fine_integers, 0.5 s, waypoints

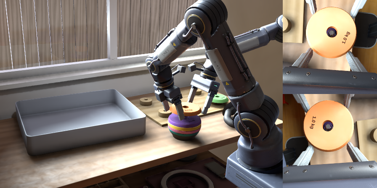R 403 151 116, -1 35 -94, 100 0 -1, 86. L 403 260 116, 1 -36 -93, -100 -1 0, 87. Base. Camera -602 972 629, 82 -46 -34, -49 -87 2
40348,15081,11615,-20225,-20263,-3534,8608,40279,26029,11567,20363,-20146,3780,8684,0,0,0

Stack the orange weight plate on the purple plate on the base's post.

40236,15947,9390,-20071,-20126,-3883,8474,40116,25238,9109,20115,-20085,3907,8477,20,6,1
